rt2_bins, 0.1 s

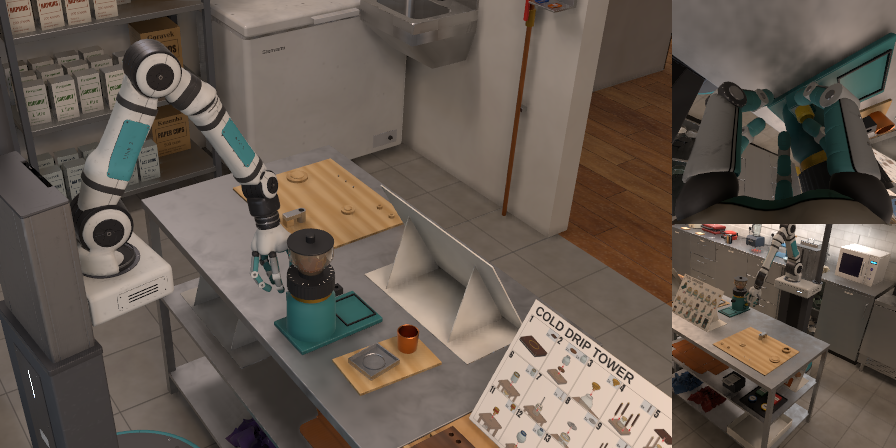R 432 -144 874, 0 -30 -95, -2 -95 30, 51, tips 0 -34 147, 32 -10 147, 19 28 146, -20 28 146, -32 -10 147. Base. Camera -558 -1546 2146, 54 65 -54, 77 -63 1

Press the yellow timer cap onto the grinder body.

0 128 128 127 128 128 128 171 128 128 128 128 128 128 128 128 128 128 128 128 128 128 128 128 128 128
